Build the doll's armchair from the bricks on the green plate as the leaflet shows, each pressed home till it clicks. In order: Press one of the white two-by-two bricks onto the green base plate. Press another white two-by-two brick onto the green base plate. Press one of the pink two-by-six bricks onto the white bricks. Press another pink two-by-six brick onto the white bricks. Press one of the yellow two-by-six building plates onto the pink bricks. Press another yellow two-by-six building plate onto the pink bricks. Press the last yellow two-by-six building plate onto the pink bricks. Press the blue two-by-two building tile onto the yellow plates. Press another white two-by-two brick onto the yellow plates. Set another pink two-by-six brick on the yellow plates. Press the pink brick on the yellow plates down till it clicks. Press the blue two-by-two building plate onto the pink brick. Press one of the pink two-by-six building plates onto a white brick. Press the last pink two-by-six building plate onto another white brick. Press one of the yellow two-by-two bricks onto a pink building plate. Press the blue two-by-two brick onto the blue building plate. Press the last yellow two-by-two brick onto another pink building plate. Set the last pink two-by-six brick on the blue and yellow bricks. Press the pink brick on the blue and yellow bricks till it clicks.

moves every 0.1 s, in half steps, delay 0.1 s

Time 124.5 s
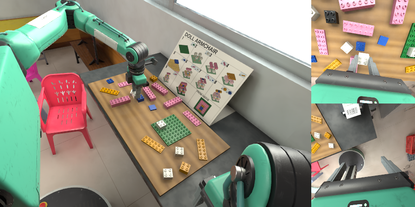C543 R533600268500600500540500408110e510568181 L489649414499600500546501411031e412578462

L589494439500494498500
L589494439500494498500
L592494441500494498500e600494448
L588494443500494498500
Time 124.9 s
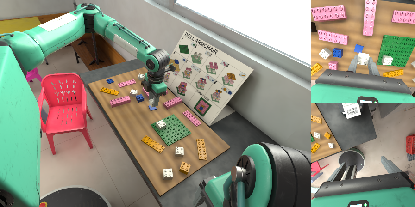C543 R533600267500600500540500408110e510568181 L510648400500600500550500413031e435578454

L576498450500494498500
L561504459500494500500
L540512475500494498500
L521520486500494498500
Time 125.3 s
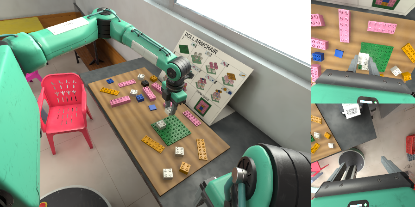C543 R534600267500600500540500408110e510567181 L527648389499600500554501416031e453578443

L508514495
L500504498
hold
hold
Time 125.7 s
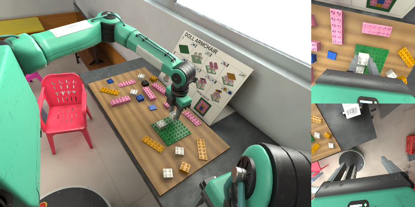C543 R533600267500600500540500408110e510567181 L530651387500600500556500417031e456580441

L498498502
hold
L498506502
L498518500
L498524500
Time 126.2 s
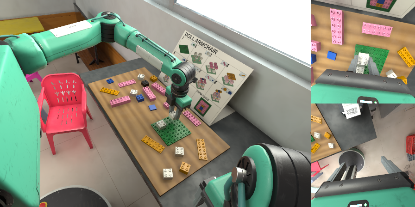C543 R533600267500600500540500408110e510567181 L530652387500600500556500417031e456581441

L498522502
L496516502
L496510500
L498506500
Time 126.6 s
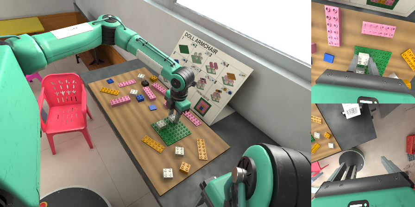C543 R534600267500600500540500408110e510567181 L530657387500600500556500417031e456583440

L500502502
L500500504
L496500504
L492500501
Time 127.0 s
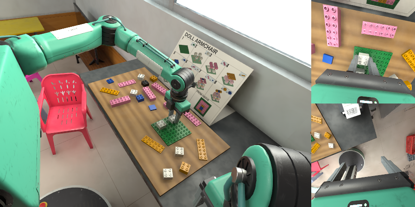C543 R533600267500600500540500408110e510567181 L531657388500600500556500417031e456584440

L492500497
L498500496e506496498
L502498496
L502500498
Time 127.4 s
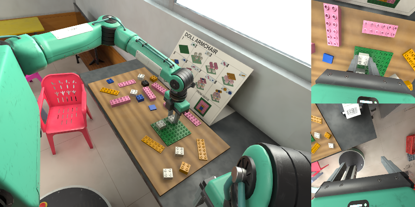C543 R533600267500600500540500408110e510567181 L530658387500600500556500417031e456583440

L500500504
L498506506
L496514504
L496520502
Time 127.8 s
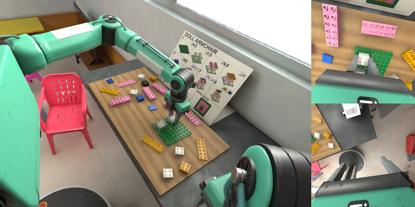C543 R533600267500600500540500408110e510567181 L530658387500600500556500417031e456583440

L496522502
L496522502
hold
hold
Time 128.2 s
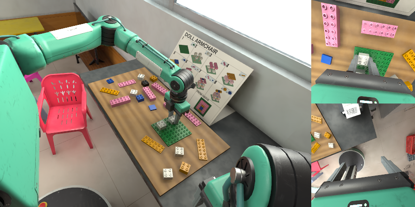C543 R533600267500600500540500408110e510567181 L530659387500600500556500417031e456584440

L496510502
L496502502500500502510
L496500502500500502509
hold
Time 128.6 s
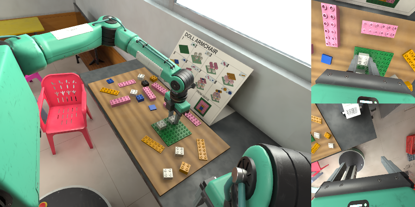C543 R534600267500600500540500408110e510567181 L530659387500600500556500417039e456584440

L496496500
L496492500
L496474500
L496458504500500498508
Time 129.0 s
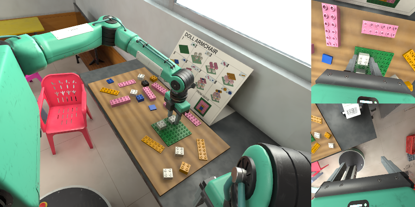C543 R533600267500600500540500408110e510567181 L530658387499600500556501417040e456584440

L486450523500492498500e481474516
L474454546500484500500e466474527
L459474571500480500500e449486538
L453494590500478500500e435500545
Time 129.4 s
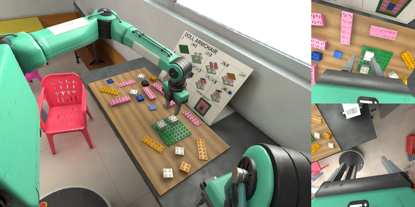C543 R533600267500600500540500408110e510567181 L527648394500600500562500422048e452579444

L449500596498480500500e427502546
L447500596498480500500e425498542
L447500594500480500500
L449498594500480500500
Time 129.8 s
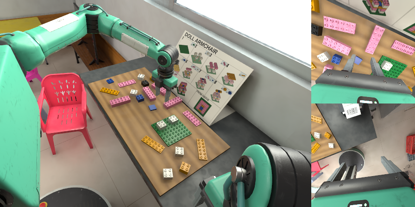C543 R533600268500600500540500408110e510567181 L516649415500600500574500432048e435578454

L449500594500480500500
L449502594500480500500
L449502594502480502500e435500519
L449500596502480502500e441496515
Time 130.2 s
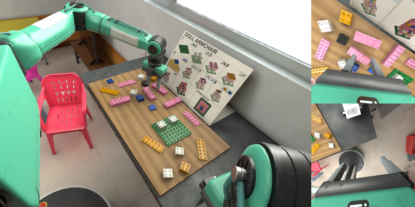C543 R533600268500600500540500408110e510567181 L505649435500600500583500444048e419580461

L449498594500480500500
L449500592500480500500
L453502586500480500500
L460504575500480500500
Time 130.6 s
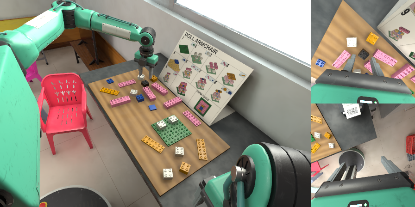C543 R533600268500600500540500408110e510568181 L494649456500600500590500457048e404580464

L470514554500480500500
L481522534502480500500e490502501
L491516515502488500500
hold
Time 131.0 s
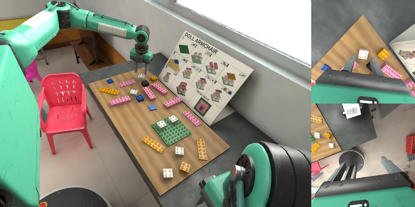C543 R533600268500600500540500408110e510567181 L489653467500600500596500471048e397581465

L498500498
hold
hold
hold
L500512498
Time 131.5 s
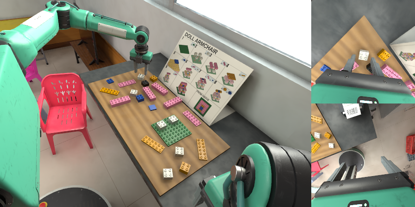C543 R533600268500600500540500408110e510567181 L489653467500600500596500471048e397581465

L502526498
L502528500
L500520500
L498514498
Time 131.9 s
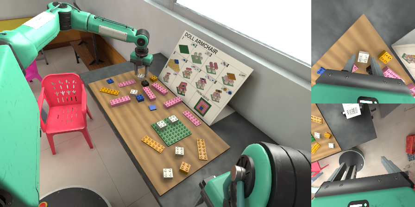C543 R533600268500600500540500408110e510567181 L489658467500600500596500471048e398583465

L498508498
hold
hold
L500498498500502500460
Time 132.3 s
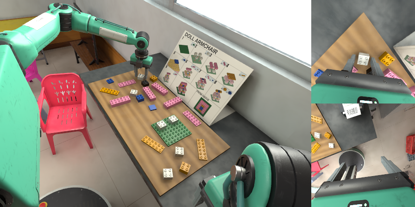C543 R533600268500600500540500408110e510567181 L489660467500600500596500471048e399584465

L498498498500502500460
L498498498500500500460
hold
L498494498
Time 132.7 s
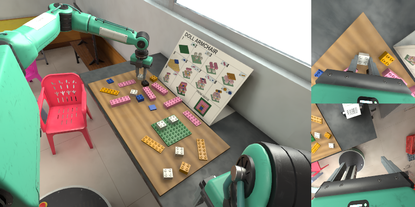C543 R533600268500600500540500408110e510567181 L489660467500600500596500471031e399584465

L498478498
L500460498
L505446488500506500500
L512444473500514500500
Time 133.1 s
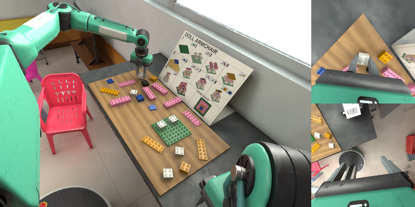C543 R533600268500600500540500408110e510567181 L489656467500600500596500471031e398583465

L526460446500516500500e532480496
L540482421500516500500
L549492408500516500500
L549496404500518500500
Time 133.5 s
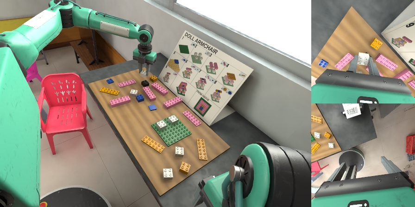C543 R533600268500600500540500408110e510569181 L495648456500600500592500460031e403579464

L547498404500518500500
L547498406500516500500
L549498406500516500500e577496478
L549498406500516500500e578494474
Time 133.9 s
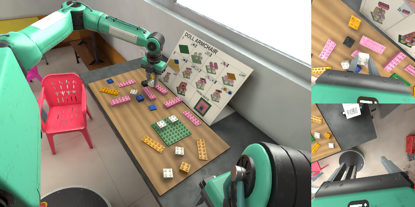C543 R533600268500600500540500408110e510568181 L506648435500600500586501449031e418579461

L549498404500516500500e582494468
L549498406500516500500e581502464
L549496406498516498500e579498460
L547496406498516498500
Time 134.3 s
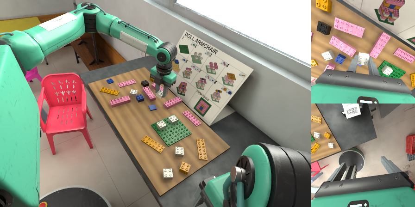C543 R533600267500600500540500408110e510567181 L517648415499600501579501439031e435578454

L547498406500516500500
L549496408500516500500
L549498406500518498500
L547498408500518498500e571502438
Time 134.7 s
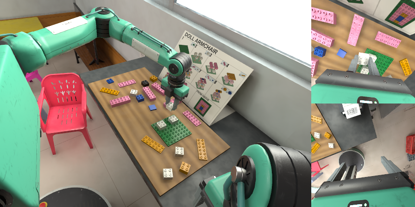C543 R533600267500600500540500408110e510567181 L528647394499600500571501430031e451578444

L540502421500516498500e560500443
L531504437500516498500
L519514458500516500500
L510520477500514500500
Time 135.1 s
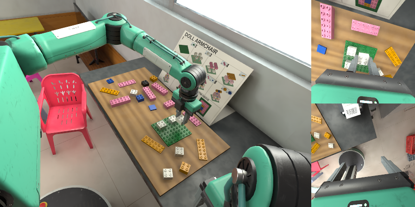C543 R534600267500600500540500408110e510568181 L538648377500600500561500421031e464579432

L503514492500508500500
hold
hold
hold
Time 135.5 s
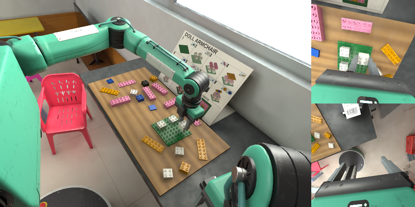C543 R533600267500600500540500408110e510567181 L539651373499600500556501417031e467581429

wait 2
L494500504
hold
L496498502
hold
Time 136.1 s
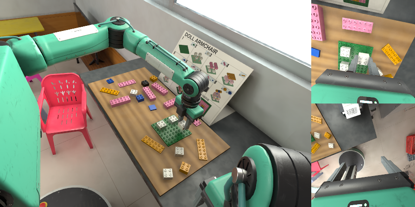C543 R533600267500600500540500408110e510568181 L539651374499600500556501417031e466581430

hold
L498512500500502498500
L498526500
L496528500
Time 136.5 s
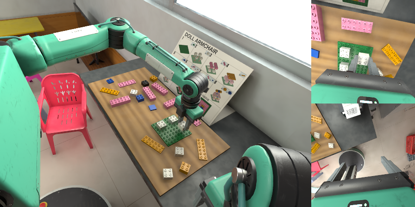C543 R533600267500600500540500408110e510568181 L539653374500600500556500417031e466581430

L498518500
L498512500
L498508500
L498504502
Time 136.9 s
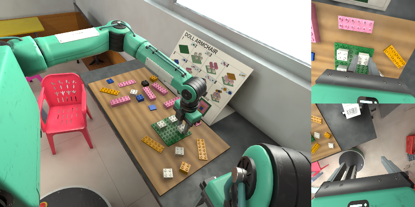C543 R533600267500600500540500408110e510568181 L539657374500600500555500417031e467584430

L500500504
L496500504
L492498503
L492498499
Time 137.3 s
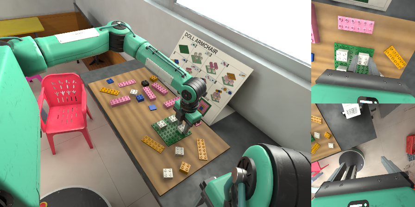C543 R533600267500600500540500408110e510568181 L539658374500600500556500417031e467585430

L496498494
L500498494
L502500498
L500500502
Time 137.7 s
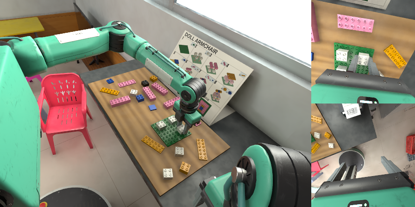C543 R533600267500600500540500408110e510568181 L539658373500600500555500417031e467585429

L498502506
L498508506e502502498
L498516504500500500500e504504496
L498522504
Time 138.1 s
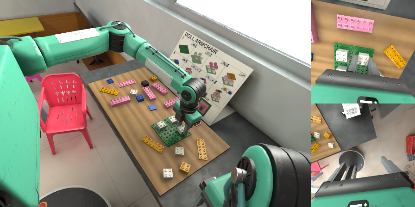C543 R533600267500600500540500408110e510567181 L539658373500600500555500417031e467585429

L498522504
hold
hold
L496510504
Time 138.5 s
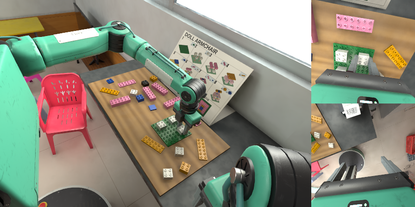C543 R533600267500600500540500408110e510567181 L539659373500600500555500417031e467585429

L496502504500500500510
L496500504500500500509
L496496502
hold
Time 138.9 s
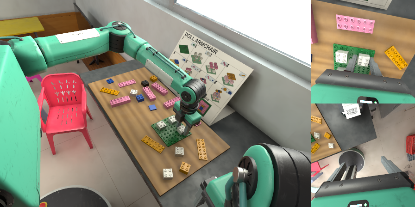C543 R534600268500600500540500408110e510567181 L539659374500600500555500417040e467585430

hold
L498486500
L498474500
L498462496
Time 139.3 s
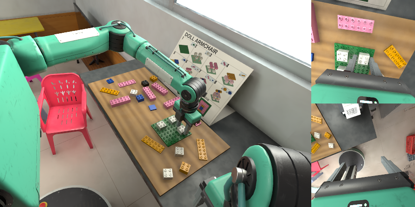C543 R533600267500600500540500408110e510567181 L539657374500600500555500417040e467584430

L495456490500502500508
L492460473500514500500
L491472457500528500500e515482481
L488482447500536500500
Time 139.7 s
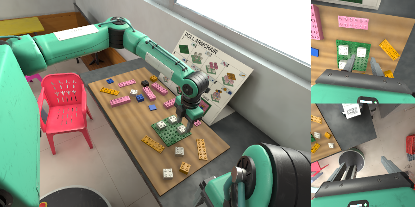C543 R533600267500600500540500408110e510567181 L538649369500600500549500413048e467580429

L487486443500536500500
L487488441500536500500
L487490443500536500500
L488498449500536500500
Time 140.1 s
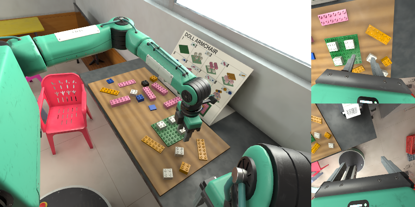C543 R533600267500600500540500408110e510567181 L536646357500600500524500403048e471578424

L490506455500536500500
L492514469500536500500
L495518482500532500500e509508487
Re502500502 L496512494500520500500
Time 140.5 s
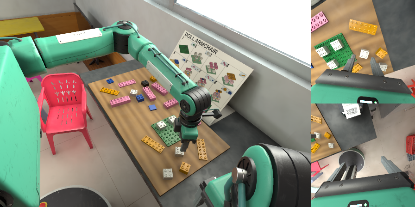C543 R534600267500600500540500408110e510567181 L535648348500600500497500400048e475580419

hold
hold
hold
L496512500e504504496
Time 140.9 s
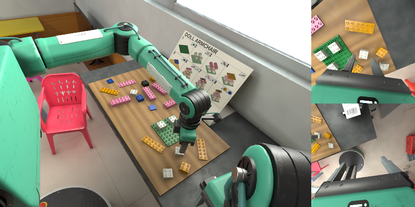C543 R534600267500600500540500408110e510567181 L535649348500600500491500400048e475581418

Re502500502 L494524498e504508494
L496518498
hold
hold
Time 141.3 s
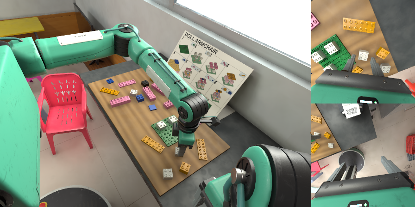C543 R533600267500600500540500408110e510568181 L534653347500600500491500400048e475582418

hold
L494514502
L494528502
L496530500
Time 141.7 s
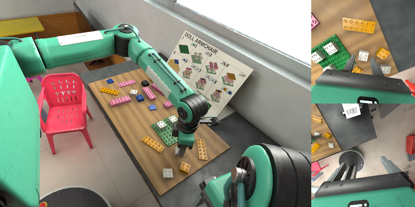C543 R533600267500600500540500408110e510567181 L534655347500600500491500400048e475582418

L498522500
L498514500
L498506500
hold
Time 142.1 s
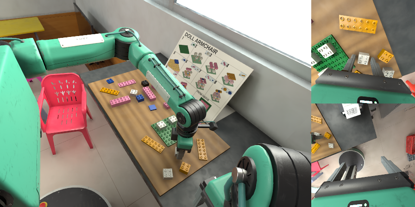C543 R533600267500600500540500408110e510567181 L534660347500600500491500400048e476586417

hold
L496498502500500500460
L496498502500500500460
L498498500500500500460
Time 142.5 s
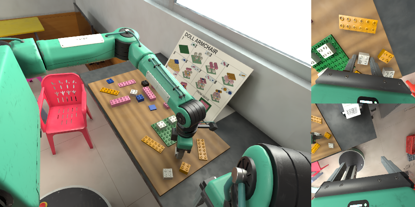C543 R533600267500600500540500408110e510567181 L534660347500600500491500400033e476586417

L498498500500500500490
L498498500500500500490
L498490502500500500490
L496478500
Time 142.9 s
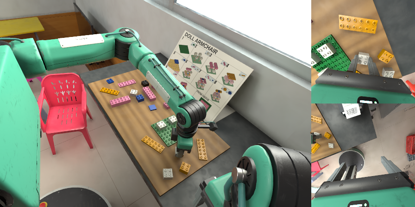C543 R533600267500600500540500408110e510567181 L534660347500600500491500400031e476586417

L496468500
L496462502500498500500
L493458511500486500500
L488458523500472500500e486474521
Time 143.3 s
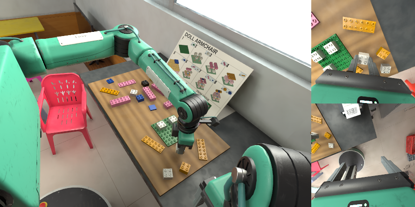C543 R533600267500600500540500408110e510567181 L534653348500600500493500400031e475583418

Re502500502 L481470538500464500500e480478530
L476484546500464500500e473486536
L472494550500464500500
L474494548500464500500
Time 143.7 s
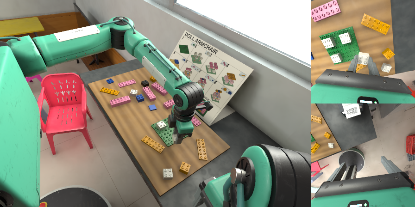C543 R533600267500600500540500408110e510568181 L530648356500600500519500402031e471578424

L477504542500464500500
L483514533500464500500
L489516519500464500500
L495514508500468500500
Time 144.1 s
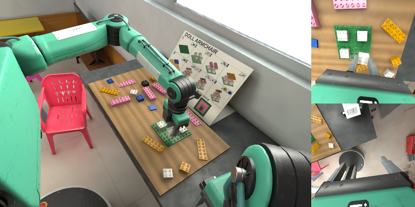C543 R533600267500600500540500408110e510568181 L526649364500600500545500411031e465579431

L496508502500480500500
L496502502
hold
hold
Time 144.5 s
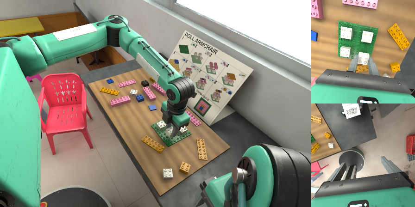C543 R534600267500600500540500408110e510568181 L525651365499600500556501417031e464580432

L498512500
L500524500
L498524500
L498518500
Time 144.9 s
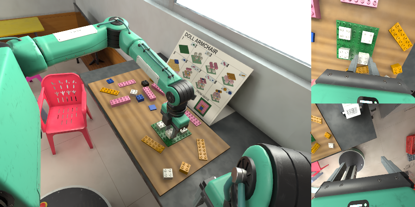C543 R533600267500600500540500408110e510568181 L526655364499600500556501417031e465582432

L496514500500500498500
L498508502
L500504504
hold
